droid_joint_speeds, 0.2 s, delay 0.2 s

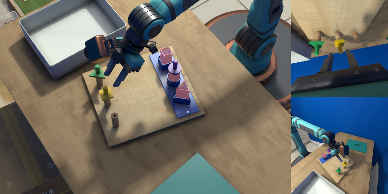R joints 21 -1 99 0 45 0, 732 -260 153, 54 -21 -81, 36 93 0, 40. Camera 1313 233 1373, -41 -26 -87, -54 84 0

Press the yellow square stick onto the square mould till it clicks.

[-0.01, 0.12, 0.03, -0.01, -0.15, 0.01, 0.63]
